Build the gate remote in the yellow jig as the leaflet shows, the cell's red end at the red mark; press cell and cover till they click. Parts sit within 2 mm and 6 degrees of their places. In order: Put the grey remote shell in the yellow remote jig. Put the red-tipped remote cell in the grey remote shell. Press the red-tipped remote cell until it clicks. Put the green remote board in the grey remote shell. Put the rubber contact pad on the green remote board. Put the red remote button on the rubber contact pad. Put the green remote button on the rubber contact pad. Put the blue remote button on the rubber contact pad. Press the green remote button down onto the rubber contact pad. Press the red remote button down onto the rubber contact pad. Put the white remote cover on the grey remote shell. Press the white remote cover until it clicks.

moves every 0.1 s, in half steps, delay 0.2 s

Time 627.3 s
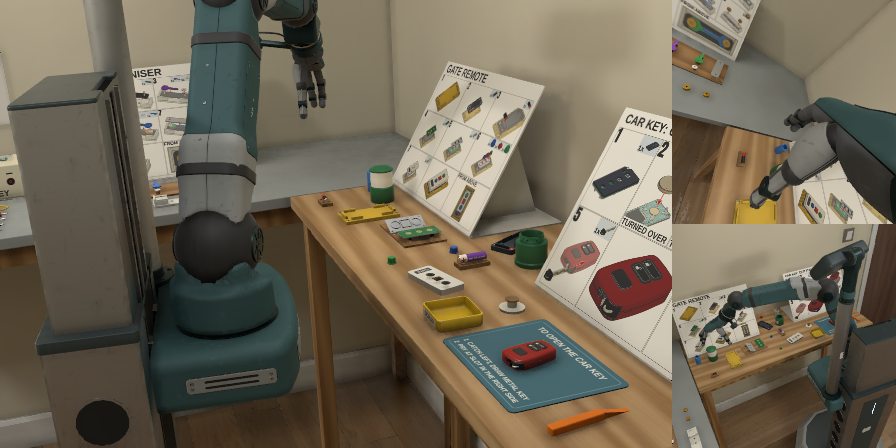C519 R482572653499600500520500598096t515488623i521606624m504606625e463511537

hold
R500494500
R500482500e500482500
R500466500e500464500
R502452499e500456500
R502450499e499458498
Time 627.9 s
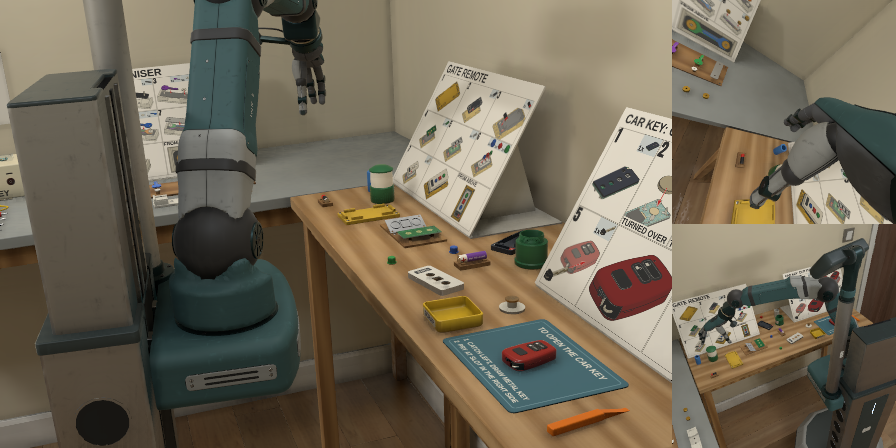C519 R482568653499600500520500598096t515488623i521606624m504606625e463507537

R500454500e500460500
R500458500e500460500
R500464500e500460500
R500478500e500464500
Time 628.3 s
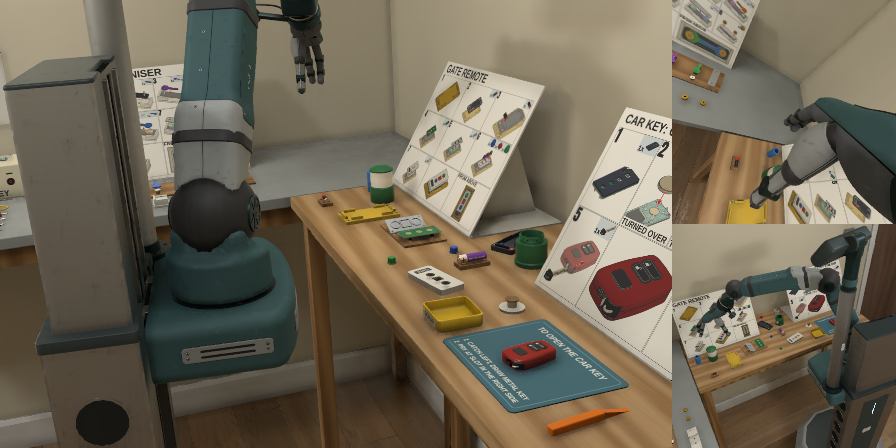C519 R482558653500600500520500598096t515488623i521606624m504606625e463498537

hold
hold
hold
hold
